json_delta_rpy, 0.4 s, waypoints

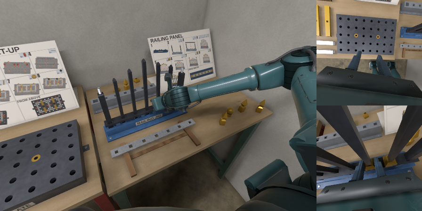R 553 -261 83, 74 0 -67, 0 -100 0, 29. L 387 272 313, 33 -6 -94, -17 -99 0, 45. Base. Head -27 41. Camera 105 -38 508, 67 -34 -66, -45 -89 0

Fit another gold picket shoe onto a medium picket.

{"right": {"rotation": {"roll": 0.0, "pitch": 0.1, "yaw": 0.0}, "grip": 0.39}, "left": {"position": {"x": -0.1, "y": 0.1, "z": 0.2}}}
